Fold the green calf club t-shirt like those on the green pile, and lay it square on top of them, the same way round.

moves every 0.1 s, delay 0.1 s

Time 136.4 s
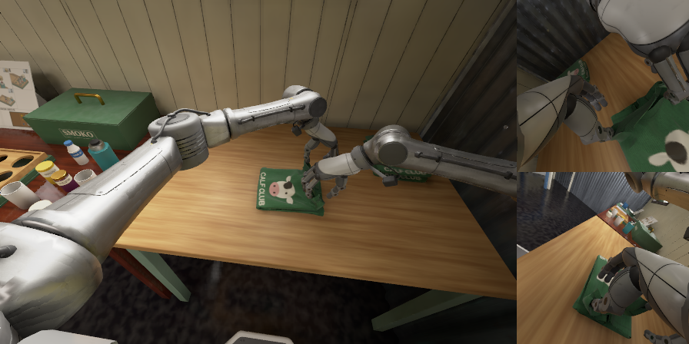C546 R547625347491600501401491512044t514521634i525581635m507581635r488582631e638563284 L551625382493600501401493512045t514480634i525419635m507419635r489418631e459568336 E507546

hold
hold
hold
L501499498
L502500498
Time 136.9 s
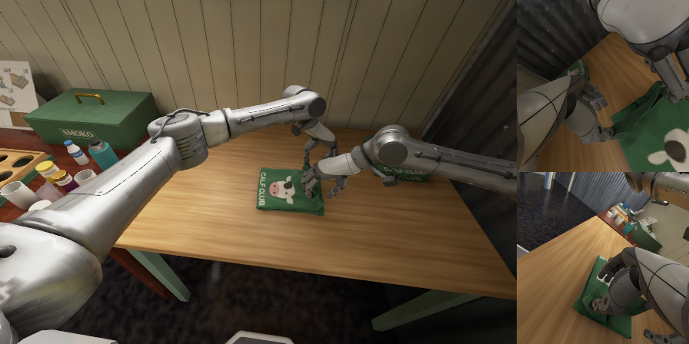C546 R547625347491600501401491512044t514521634i525581635m507581635r488582631e638563284 L551625382493600501401493512045t514480634i525419635m507419635r489418631e459568337 E507546

L504501498
L506502498500500499500
L509503497
L510504497499500498500
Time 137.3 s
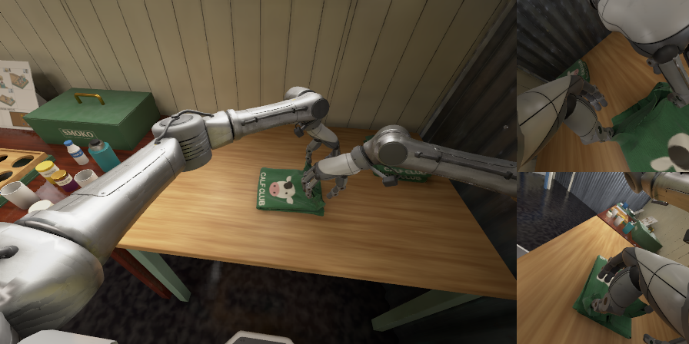C546 R547625347491600501401491512044t514521634i525581635m507581635r488582631e638563284 L554626382494600501401494512045t514480634i525419635m507419635r489418631e461568336 E507546

L511505496
L511507496500500498500
L511508496500500497500
L511509497500500497500
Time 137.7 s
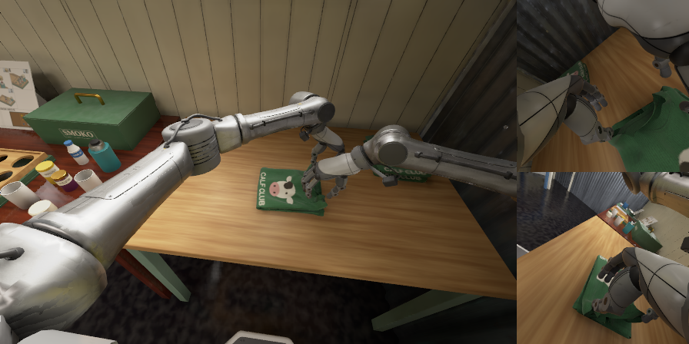C546 R547625347491600501401491512044t514521634i525581635m507581635r488582631e637563285 L559629381496600500401496512045t514480634i525419635m507419635r489418631e465570335 E507546

L511510496500500497500
L510511496
L508511497
L507509498
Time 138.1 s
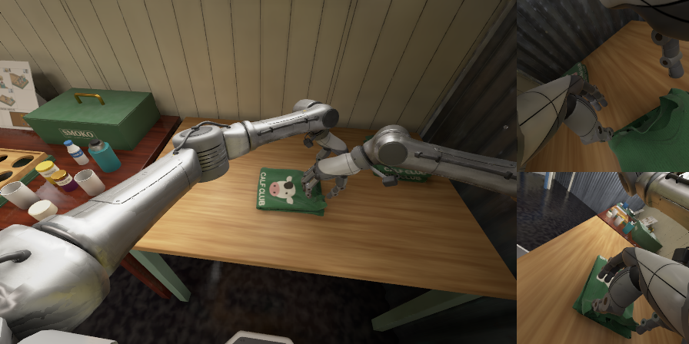C546 R547625347491600501401491512044t514521634i525581635m507581635r488582631e637563285 L564633380499600499401499512045t514480634i525419635m507419635r489418631e470573333 E507546

L505508498
L504506498
L502504497500500499500
L501502498
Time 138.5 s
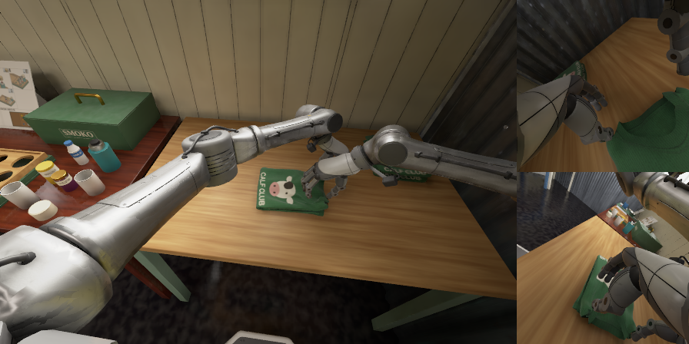C546 R547625347491600501401491512044t514521634i525581635m507581635r488582631e637563285 L566637380499600499401499512045t514480634i525419635m507419635r489418631e475574331 E507546

hold
hold
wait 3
L499499498
hold
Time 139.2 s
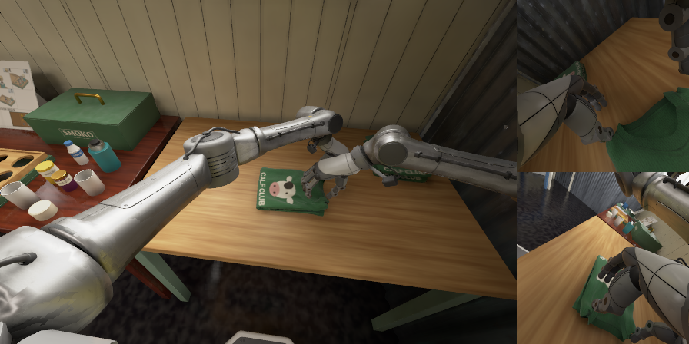C546 R547625347491600501401491512044t514521634i525581635m507581635r488582631e637563285 L567638380500600499401500512045t514480634i525419635m507419635r489418631e476575330 E507546

hold
hold
R504501499500500497500
R509503498500500494500
R511504498499500492500
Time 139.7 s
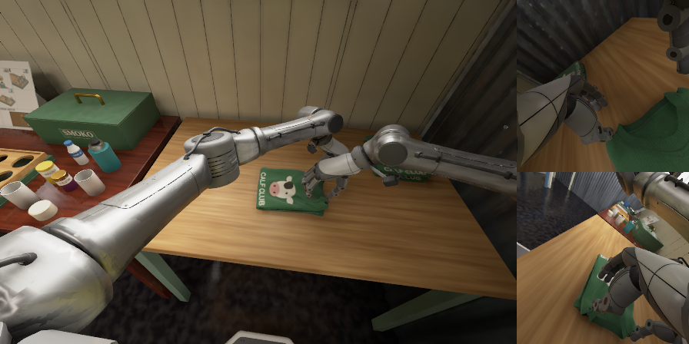C546 R548626347493600501401493512044t514521634i525581635m507581635r488582631e637563285 L567638380500600499401500512045t514480634i525419635m507419635r489418631e476575330 E507546

R510505497499500493500
R508506498499499493500
R508507498500499494500
R507507498500500494500
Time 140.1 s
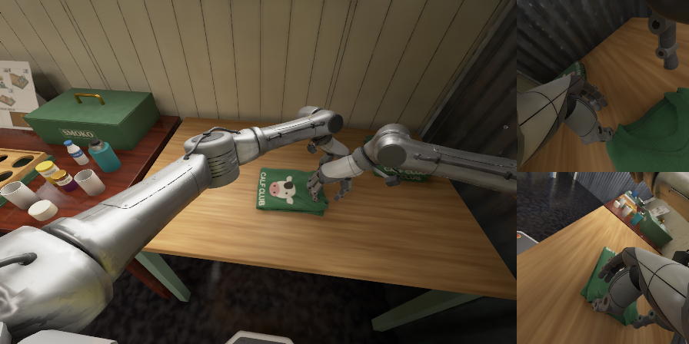C546 R553628346503600499401503512044t514521634i525581635m507581635r488582631e637561285 L567638380500600499401500512045t514480634i525419635m507419635r489418631e476575330 E507546

R507508498499500495500
R506509498499500495500
R506510498500500495500
R504510498500500495500
